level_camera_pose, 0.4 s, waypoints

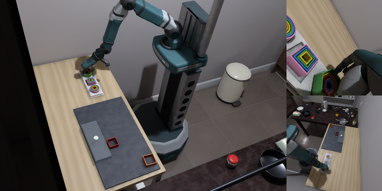R -210 1444 1504, -11 97 23, -91 0 -42, 38, tips 15 9 124, 15 81 125, 7 44 69. Base. Camera 2287, 9 73 67, 99 -12 0
R447861626489597523409500458038t500500500i500500500m500500500 B500500500

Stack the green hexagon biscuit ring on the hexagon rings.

R447863626489597523409500458024t500504500i500497500
